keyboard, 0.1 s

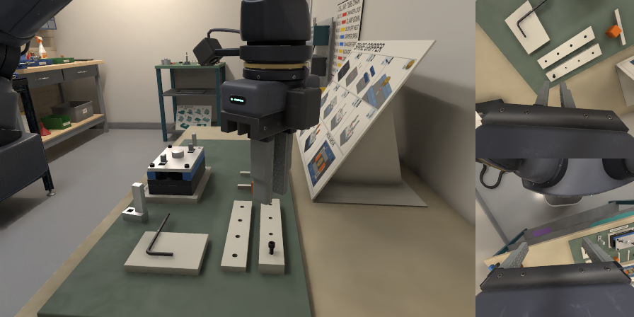R -372 -54 212, 0 100 0, 31 0 95, 110. L 36 154 312, -1 100 0, 66 0 75, 20. Base. Camera 266, 0 36 93, 100 1 0

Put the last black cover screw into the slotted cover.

L> d1 f8 s1 q1
